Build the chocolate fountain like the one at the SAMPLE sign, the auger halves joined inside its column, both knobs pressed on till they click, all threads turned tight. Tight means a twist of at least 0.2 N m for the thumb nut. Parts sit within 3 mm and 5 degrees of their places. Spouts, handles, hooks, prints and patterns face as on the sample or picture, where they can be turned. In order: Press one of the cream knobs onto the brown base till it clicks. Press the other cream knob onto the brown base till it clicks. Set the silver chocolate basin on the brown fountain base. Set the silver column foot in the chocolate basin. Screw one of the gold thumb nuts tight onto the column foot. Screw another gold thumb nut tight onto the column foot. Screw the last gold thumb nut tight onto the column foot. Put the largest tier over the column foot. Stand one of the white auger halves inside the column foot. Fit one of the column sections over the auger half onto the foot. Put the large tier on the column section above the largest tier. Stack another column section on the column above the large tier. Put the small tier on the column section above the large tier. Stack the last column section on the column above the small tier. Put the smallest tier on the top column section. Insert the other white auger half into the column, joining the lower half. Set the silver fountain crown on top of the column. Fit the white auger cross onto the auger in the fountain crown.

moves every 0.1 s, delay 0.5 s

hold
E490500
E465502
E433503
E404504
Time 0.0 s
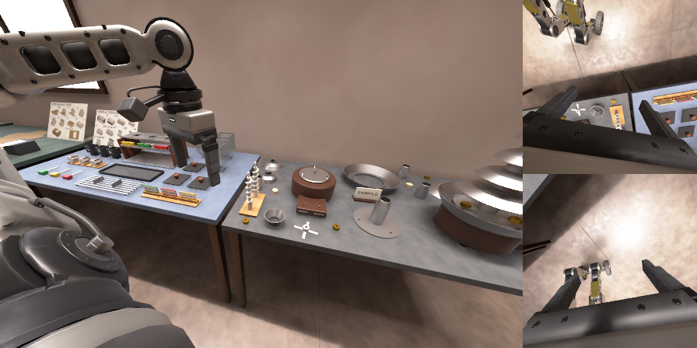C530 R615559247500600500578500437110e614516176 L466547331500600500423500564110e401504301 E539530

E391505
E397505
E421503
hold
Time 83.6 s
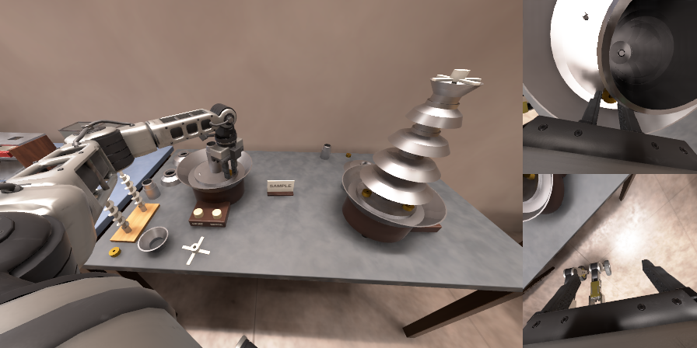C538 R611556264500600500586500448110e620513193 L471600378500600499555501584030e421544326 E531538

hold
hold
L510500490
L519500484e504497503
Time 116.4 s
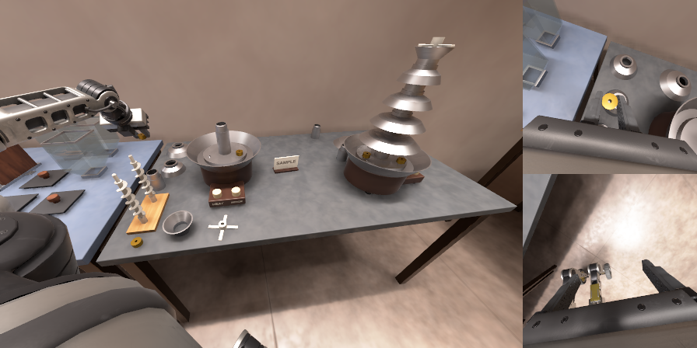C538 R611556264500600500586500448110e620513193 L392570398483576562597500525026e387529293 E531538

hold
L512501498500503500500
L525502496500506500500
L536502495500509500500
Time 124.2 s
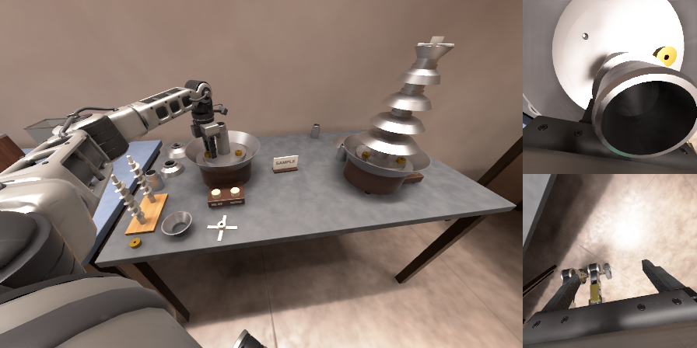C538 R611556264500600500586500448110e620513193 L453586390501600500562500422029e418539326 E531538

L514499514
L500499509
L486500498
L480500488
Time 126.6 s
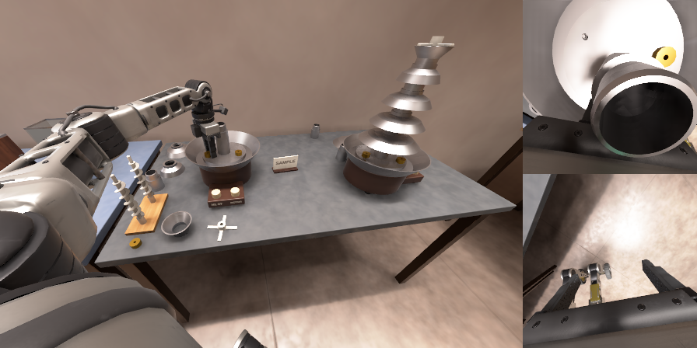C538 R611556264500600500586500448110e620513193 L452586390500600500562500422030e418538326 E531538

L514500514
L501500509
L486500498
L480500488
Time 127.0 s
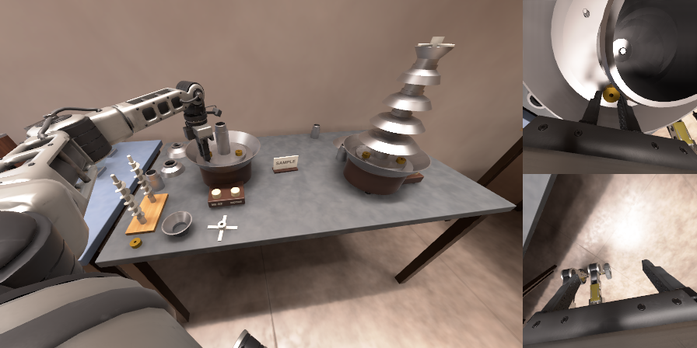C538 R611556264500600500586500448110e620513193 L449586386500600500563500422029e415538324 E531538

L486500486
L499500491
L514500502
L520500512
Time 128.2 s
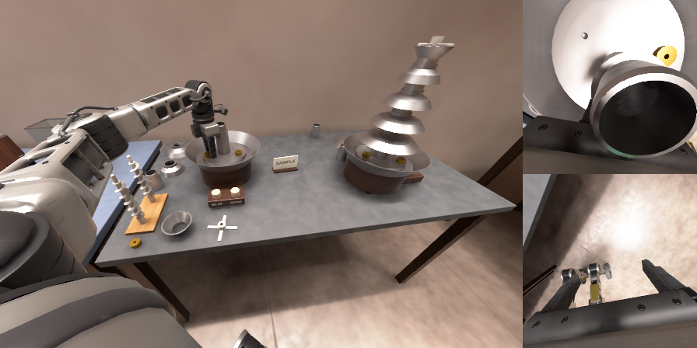C538 R611556264500600500586500448110e620513193 L453586390500600500562500422029e418538326 E531538

L514500514
L501500509
L487499498
L481500488
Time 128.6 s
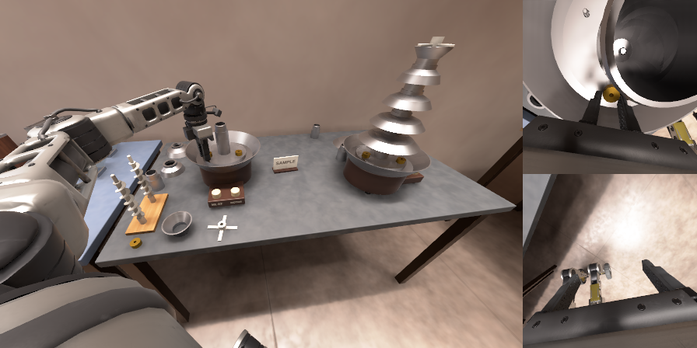C538 R611556264500600500586500448110e620513193 L449586386500600500563500422029e415538324 E531538

L486500486
L498500491
L514500502
L520500512
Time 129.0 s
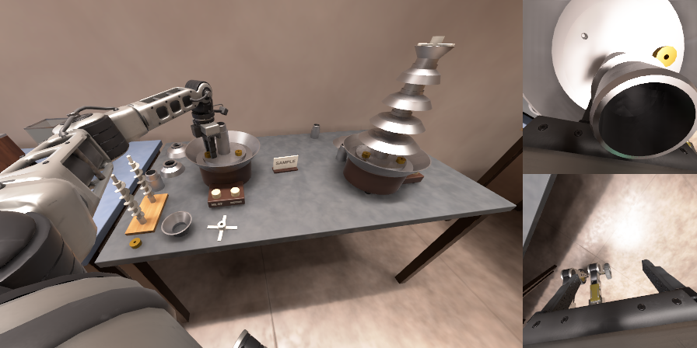C538 R611556264500600500586500448110e620513193 L452586390500600500562500422029e418538326 E531538

L514500514
L500500509
L486500498
L480500488
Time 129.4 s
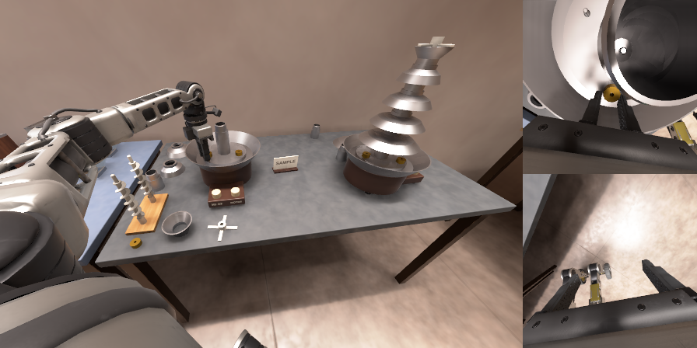C538 R611556264500600500586500448110e620513193 L450586387500600500563501422030e415538324 E531538

L486500486
L497500489
hold
L502500498
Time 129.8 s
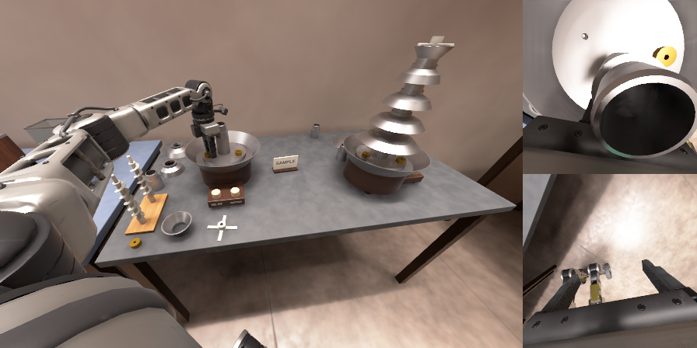C538 R611556264500600500586500448110e620513193 L453586390500600500562500422029e418538326 E531538

hold
hold
L512500506
L520500514
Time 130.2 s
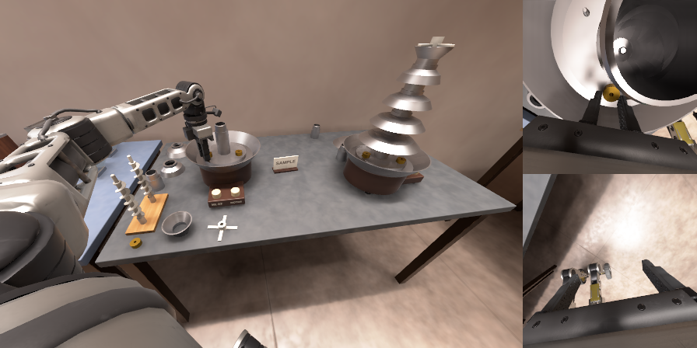C538 R611556264500600500586500448110e620513193 L449586385500600500563500422029e413538322 E531538

L515499515
L501499509
L486500498
L480500488
L486500486
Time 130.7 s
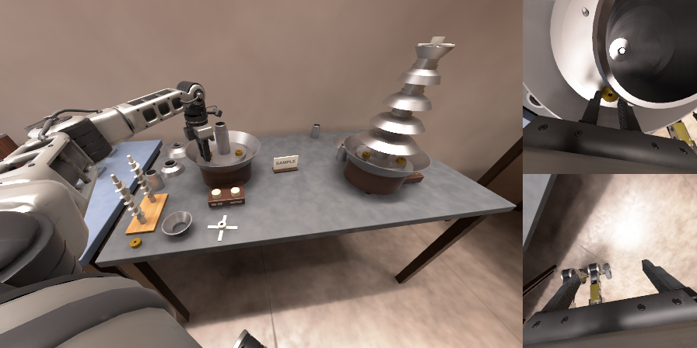C538 R611556264500600500586500448110e620513193 L452586388500600500563500422029e418539325 E531538

L499501491
L513500502
L519500512
L514500514
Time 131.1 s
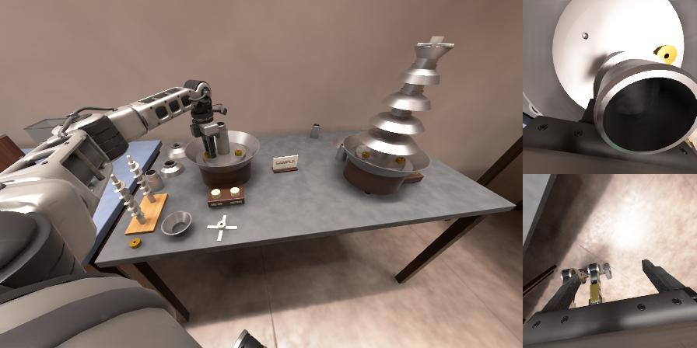C538 R611556264500600500586500449110e620513193 L450586389500600500562500422030e416538324 E531538

L501500509
L486500498
L480500489
L486500487
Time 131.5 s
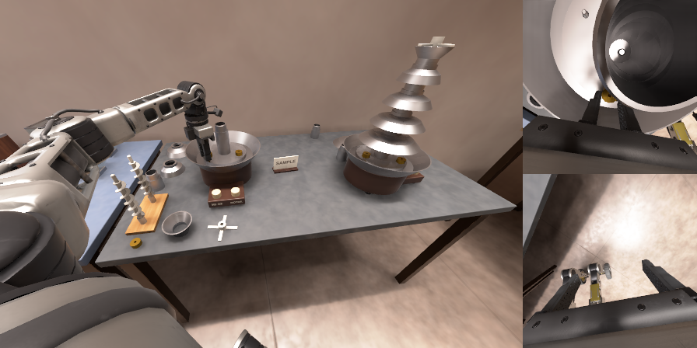C538 R611556264500600500586500448110e620513193 L451586387500600500563500422030e418539325 E531538

L499500491
L513500502
L520500512
L514500514
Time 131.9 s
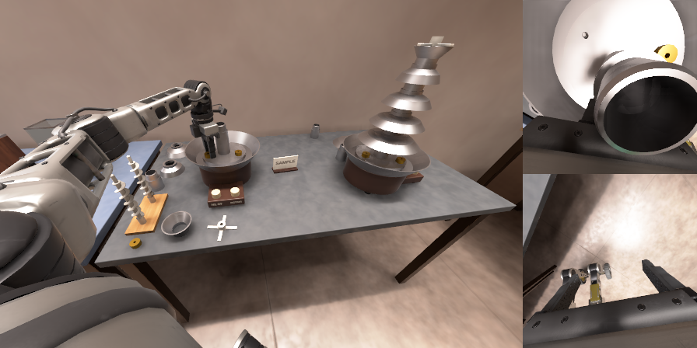C538 R611556264500600500586500449110e620513193 L450586389500600500562500422030e416539324 E531538

L501500509
L486500498
L480500488
L485500486
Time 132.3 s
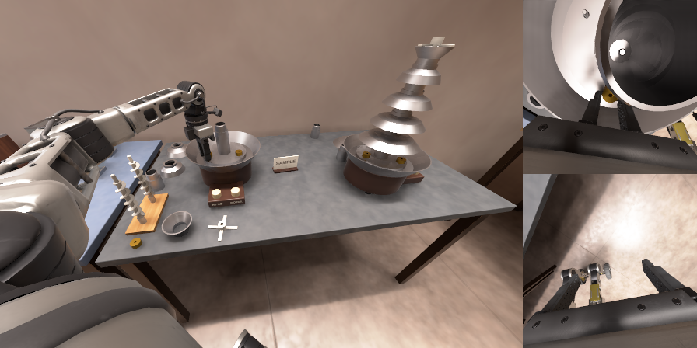C538 R611556264500600500586500448110e620513193 L451586388500600500563500422030e418539325 E531538

L499500491
L514500502
L520500512e520497512
L514500513
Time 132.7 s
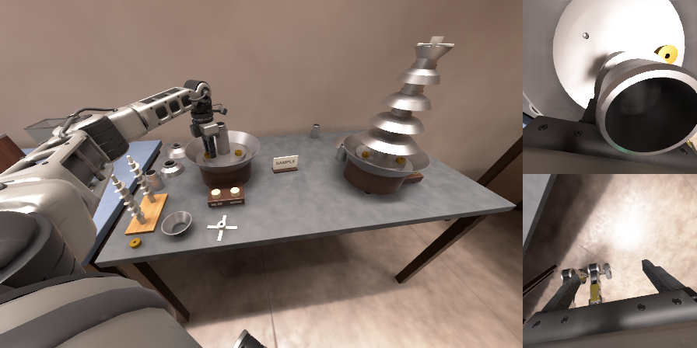C538 R611556264500600500586500449110e620513193 L449586388500600500562500422029e416539324 E531538

L500500509
L486500498
L480500489
L485500486
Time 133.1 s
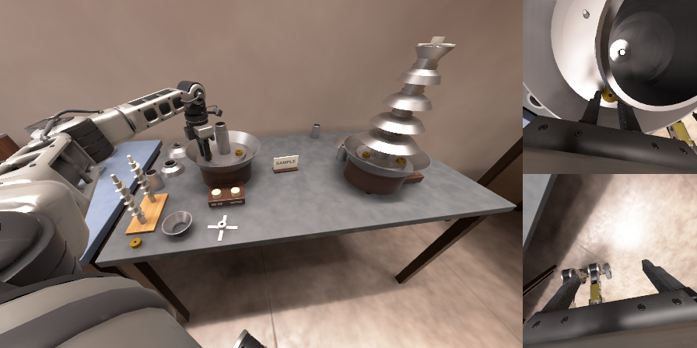C538 R611556264500600500586500448110e620513193 L451586388500600500563500422030e418538325 E531538

L498500489
L513500502
L519500512
L514500514
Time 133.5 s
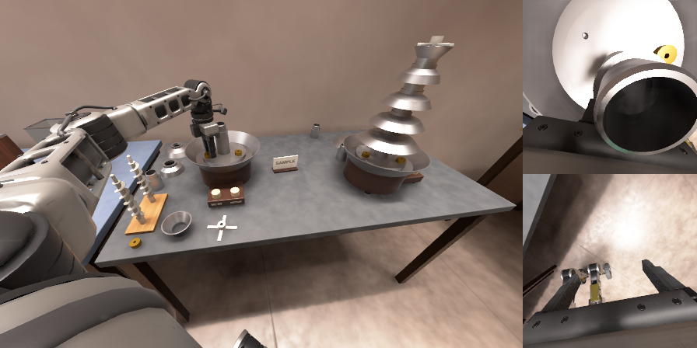C538 R611556264500600500586500449110e620513193 L451586389501600500562500422029e416538324 E531538

L502500511
L492500503
L489500496
L491500494
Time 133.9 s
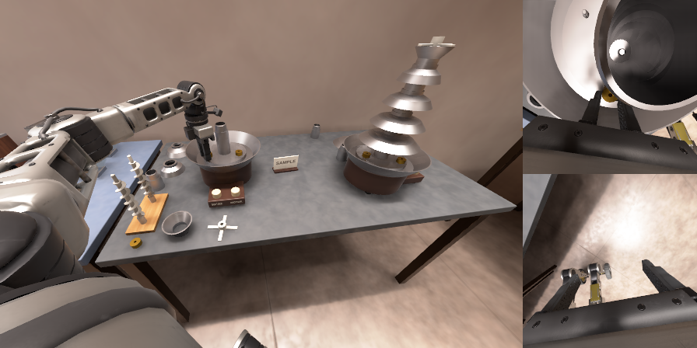C538 R611556264500600500586500448110e620513193 L451586387500600500563500422029e418538325 E531538

L496500495500497500500
L499500497500483500500
L500500498500467500500
L500500499500460500500
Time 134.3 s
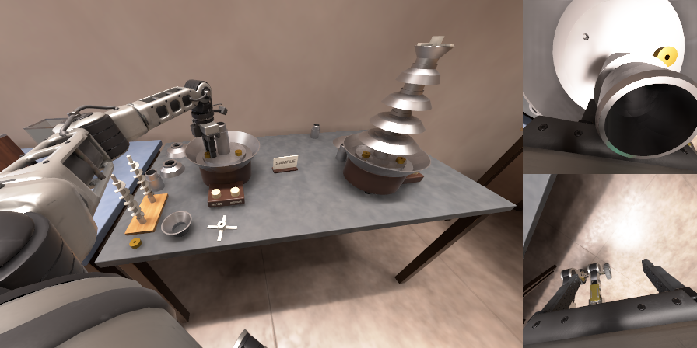C538 R611556264500600500586500449110e620513193 L452586390500600500562500422029e418538326 E531538

L500500500500462500500
L500500500499477500500
hold
L501500500500499500500
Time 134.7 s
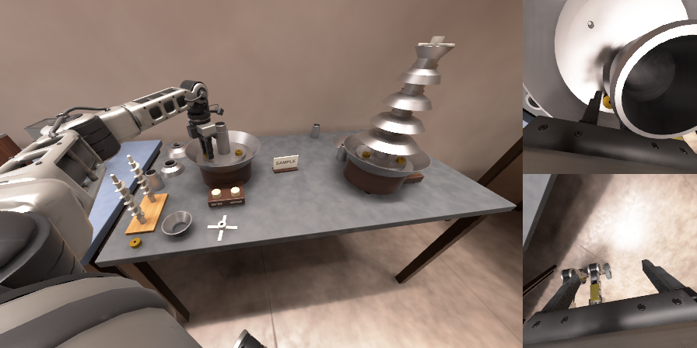C538 R611556264500600500586500448110e620513193 L451586388501600500576500435029e417538325 E531538

L500500500501500500471
hold
hold
hold
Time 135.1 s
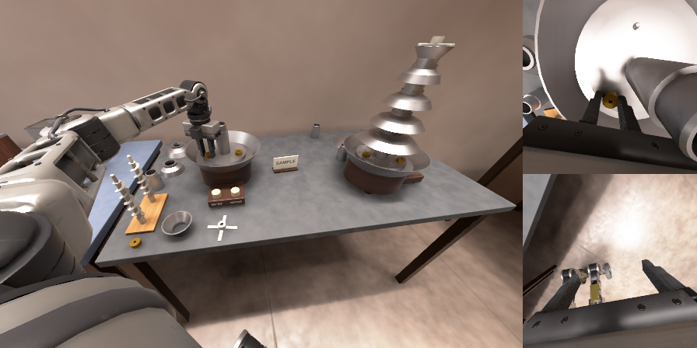C538 R611556264500600500586500448110e620513193 L451586388501600500596499473029e417538325 E531538

hold
hold
L500500500500518500500
L500500500500535501500
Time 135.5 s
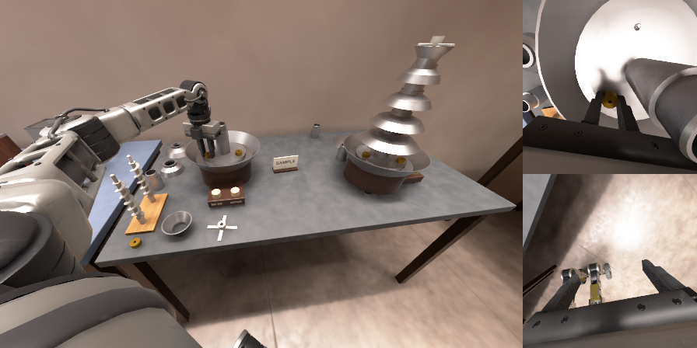C538 R611556264500600500586500448110e620513193 L451586388501600500596499473025e416538325 E531538

L500500500500541501500
L500500500500539500500
L500500500500525500500
L500500500500510500500
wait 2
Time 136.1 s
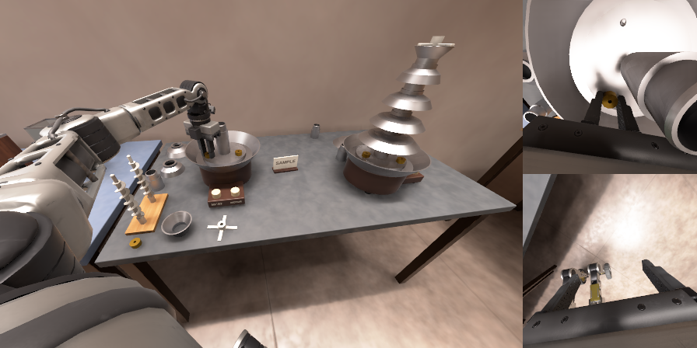C538 R611556264500600500586500448110e620513193 L451586388500600500583500444025e417538325 E531538

L500500500500502500514
hold
hold
L500500500500500500500
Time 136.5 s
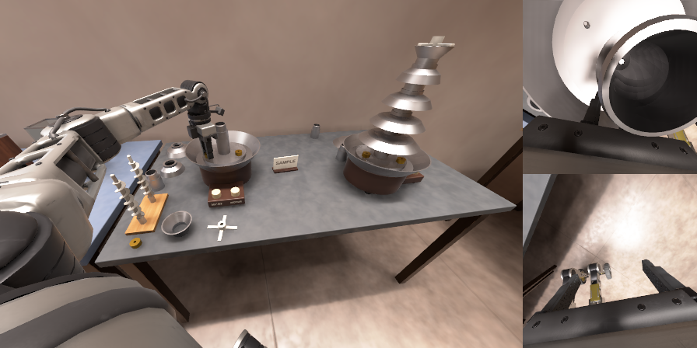C538 R611556264500600500586500448110e620513193 L451586388500600500563500423026e417538325 E531538

hold
hold
L500490500
L500479500
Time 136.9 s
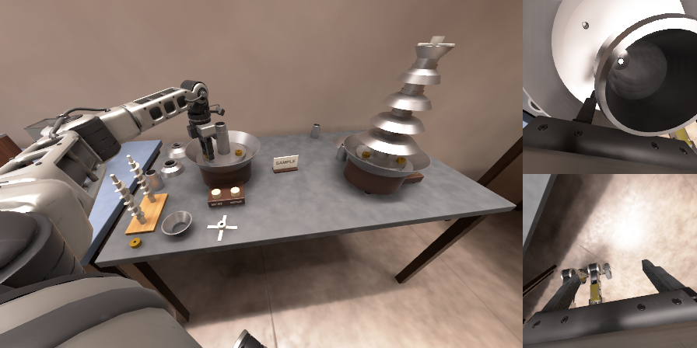C538 R611556264500600500586500448110e620513193 L451586388500600500562500422040e417538325 E531538

L500472500500501500500
L499470498500504500515
L498472494500509500500
L497476489500513500500
L496481486500515500500
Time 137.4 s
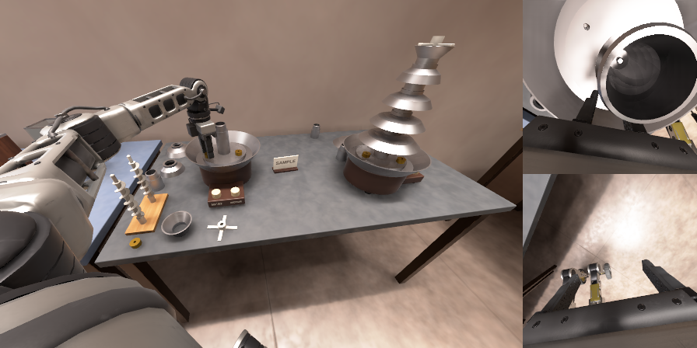C538 R611556264500600500586500448110e620513193 L451582388500600500562500422040e417537325 E531538

L496484485500516500500
L496484486500516500500
L497484487500516500500
L498486489500513500500
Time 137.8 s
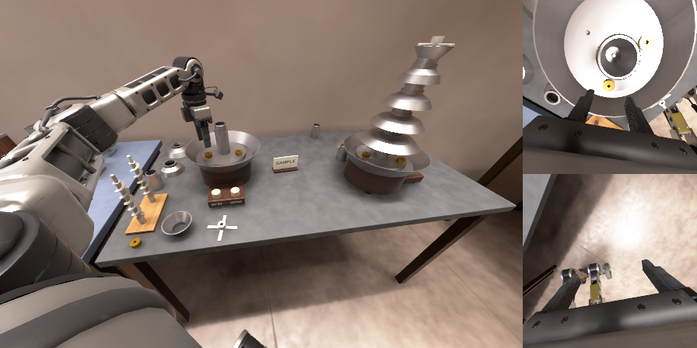C538 R611556264500600500586500448110e620513193 L450569385500600500552500415055e416533324 E531538

L498489492499509500500
L499494496
L500499499500501500500
hold
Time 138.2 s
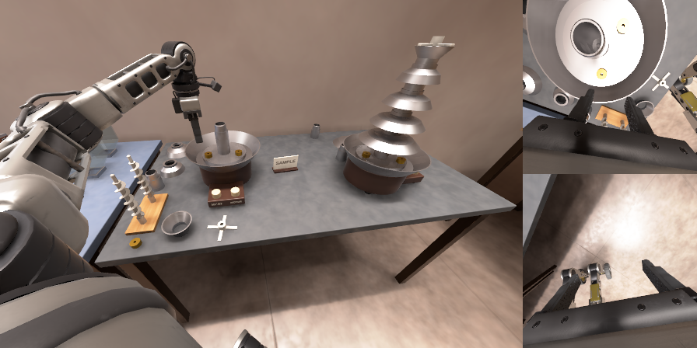C538 R611556264500600500586500448110e620513193 L448562379500600501529501404055e412532322 E531538

hold
L500500500
hold
hold
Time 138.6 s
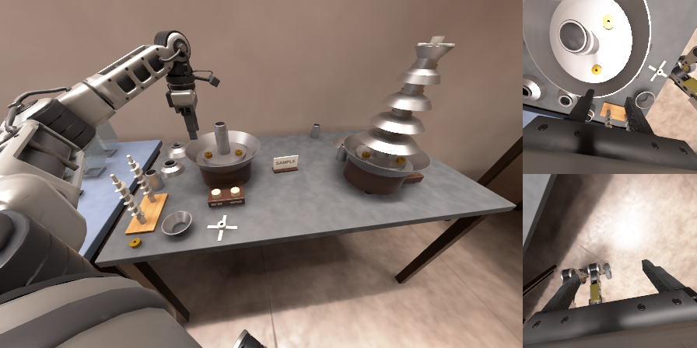C538 R611556264500600500586500449110e620513193 L448559377500600500521500402055e411531321 E531538

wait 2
B496500501
L501500500 B485500506
B470500512
B456499517
B448499520
B445499520
L499500500 B449499519
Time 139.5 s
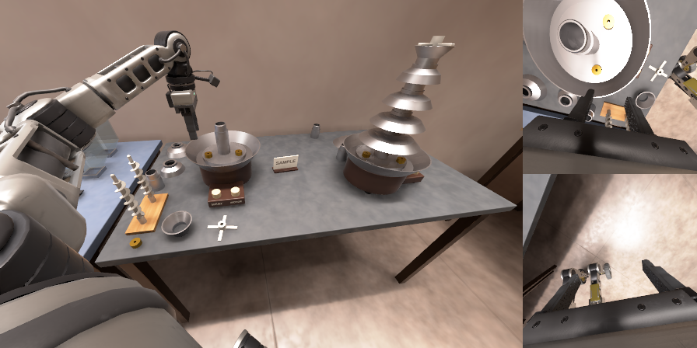C538 R611556264500600500586500449110e619513192 L448559377500600500521500402055e409531319 E531538

L500500500 B458499516
B471500511
B487500505
hold
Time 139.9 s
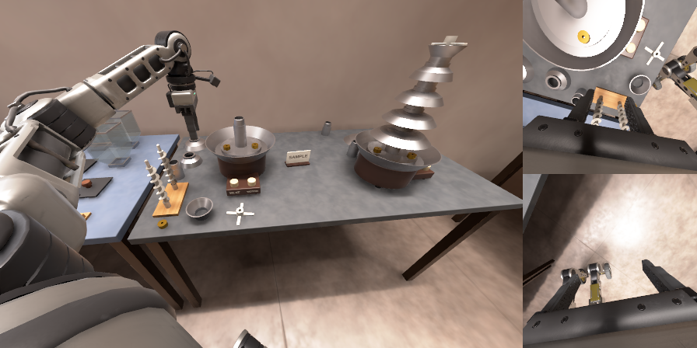C538 R611556264500600500586500449110e619513191 L448559377500600500521500402055e408531318 E531538

hold
hold
hold
hold
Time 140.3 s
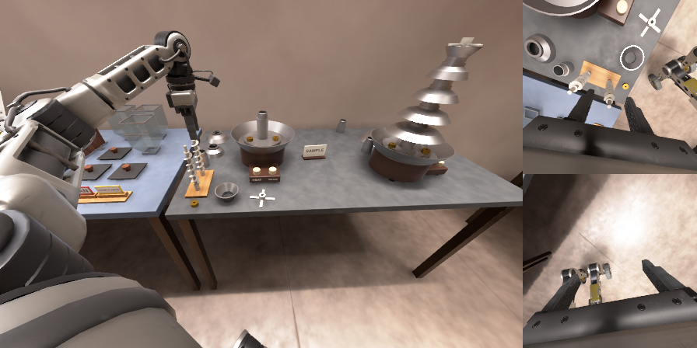C537 R611556264500600500586500448110e620513193 L448559377501600501521501402055e411531322 E531538

L499492495500505500500
L498485489500510500500
L497487480500513500500
L497495472500516500500
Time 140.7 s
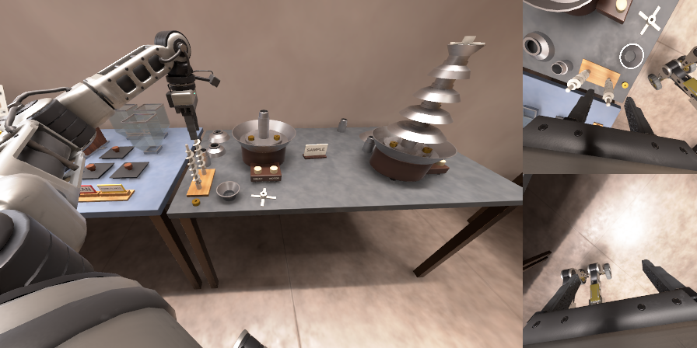C538 R611556264500600500586500448110e620513193 L448559377500600500521500402055e411531321 E531538

L497507467500518500500
L497517465500518500500
L497528466499517500500
L497537469499517500500
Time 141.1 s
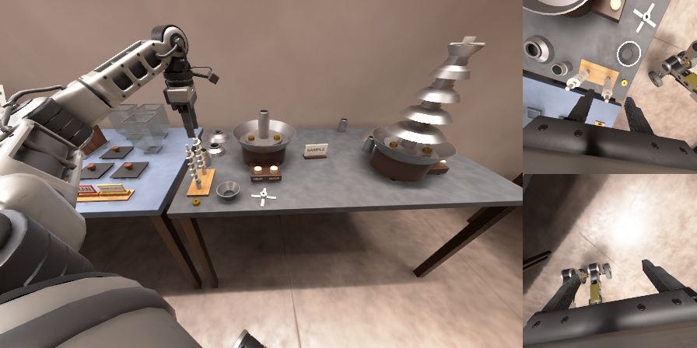C538 R611556264500600500586500448110e620513193 L448555374500600501511500401055e408530319 E531538

L496544478499517500500
L495547487499516500500
L495549497500515500500
L495550505500514500500
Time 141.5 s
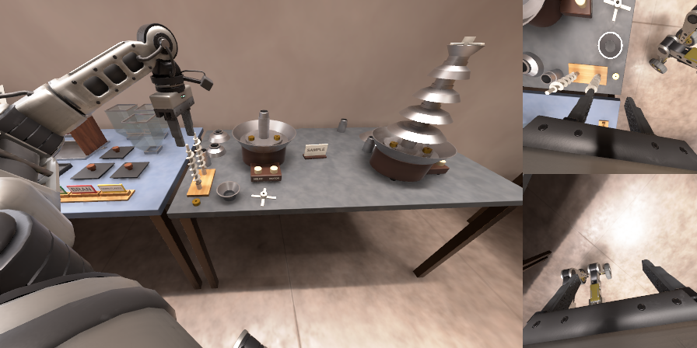C538 R611556264500600500586500449110e620513193 L446560359500600501484501401055e398532309 E531538

L496549510500512500500
L496546513500511500500
L497538511500509500500
L498528507501506499500
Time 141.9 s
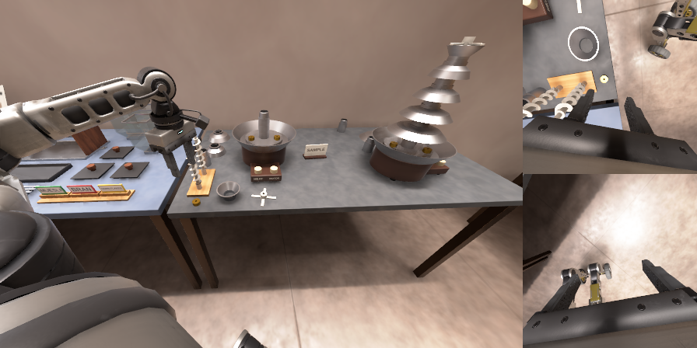C538 R611556264500600500586500449110e620513193 L444579351500600500460500408055e392532302 E531538

L499514504
L500504501500500500500
hold
hold
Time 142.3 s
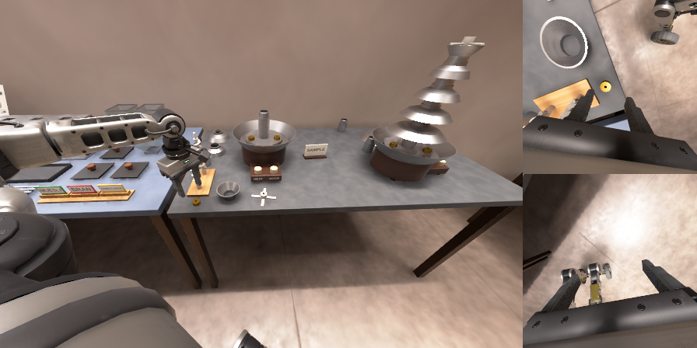C538 R611556264500600500586500449110e620513193 L443602355500600500443500418055e394535304 E531538

L500508500
L500516501
L501518501
L500515500
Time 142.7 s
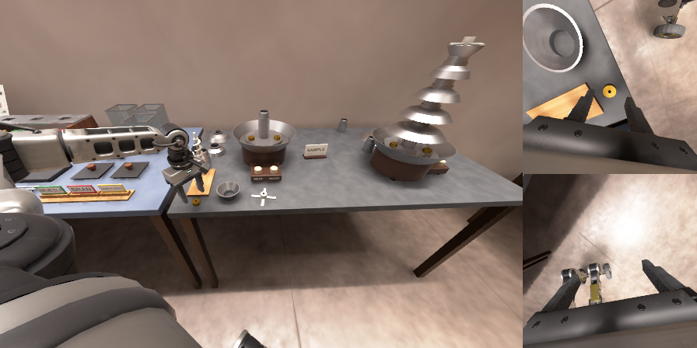C538 R611556264500600500586500448110e620513193 L442606356500600500441500419055e394535305 E531538

L500512500
L500510500
hold
L500501500
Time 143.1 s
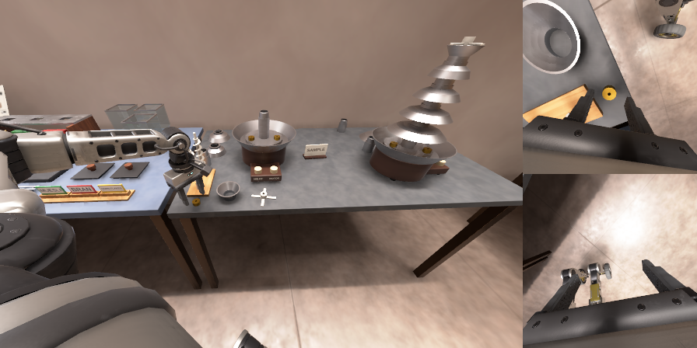C538 R611556264500600500586500448110e620513193 L442612356500600500441500419055e395537306 E531538

L500500500500501500460
L500500500500501500460
L500500500500500500460
L500500500500500500490
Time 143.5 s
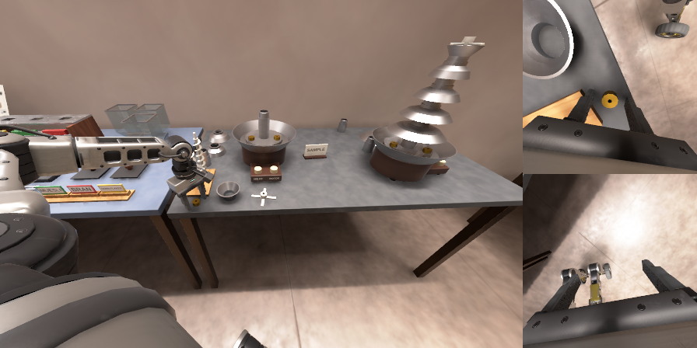C538 R611556264500600500586500448110e620513193 L442616356500600500441500419055e396538307 E531538

L500500500500500500490
L500500500500500500490
hold
hold
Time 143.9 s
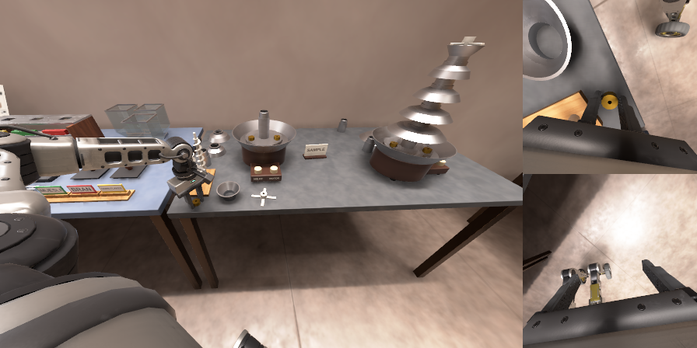C538 R611556264500600500586500449110e620513193 L442616357500600500440500420026e396538307 E531538

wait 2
L500489500
L501477499
L502466496500501500500
L503458494500502500500
L504453492500502500500
L507452491500503500500
L511453495500505500500
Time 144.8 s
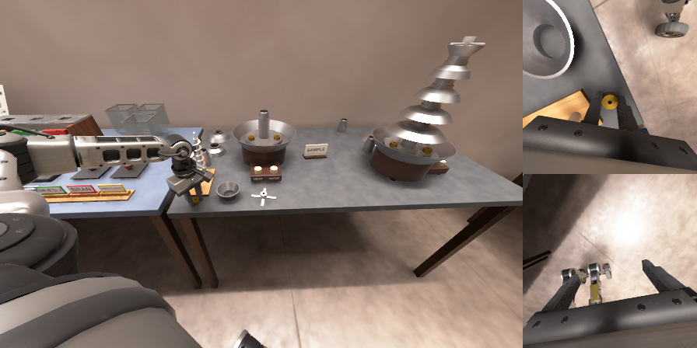C538 R611556264500600500586500448110e620513193 L443609356500600500440500420026e395536306 E531538

L515456502499506500500
L519466518499507500500
L521477531500509500500
L518483528500508500500
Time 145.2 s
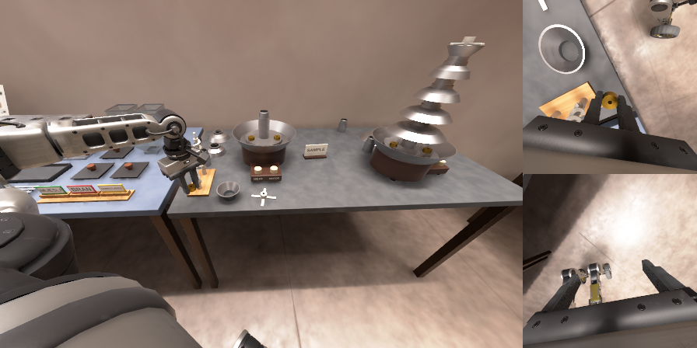C538 R611556264500600500586500448110e620513193 L445591353500600501437501422026e392533303 E531538

L513485518501506501500
L507490509
L502497503500501500500
hold
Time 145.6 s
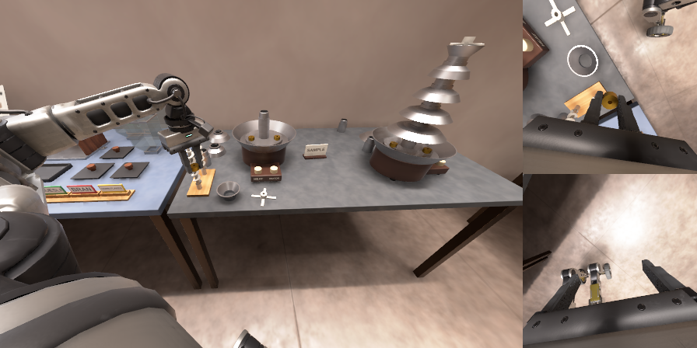C538 R611556264500600500586500449110e620513193 L452576360500600500429500430026e400535312 E531538

hold
hold
hold
B503500499
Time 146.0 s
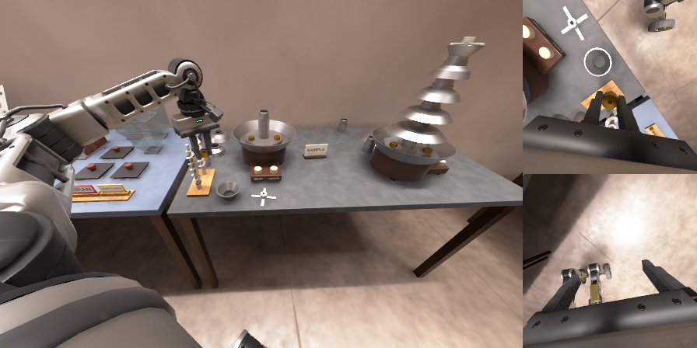C538 R611556264500600500586500449110e620513193 L456571365500600500425500434026e406536317 E531538

B511500496
B523500491
B535500487
B544499484
B552499481
B558499478
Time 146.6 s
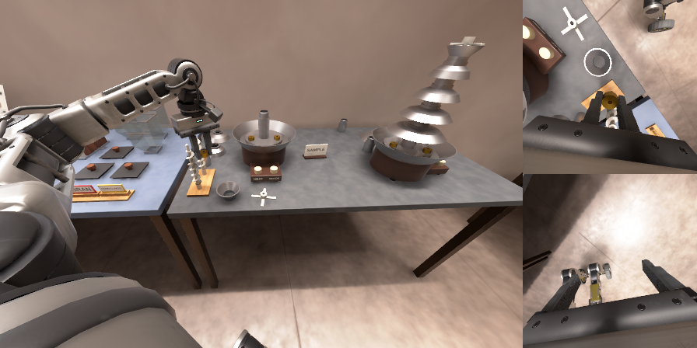C538 R611556264500600500586500448110e620513193 L456571365500600500425500434026e406536317 E531538

B562499476
L501500500 B564498475
B563498476
B560499477
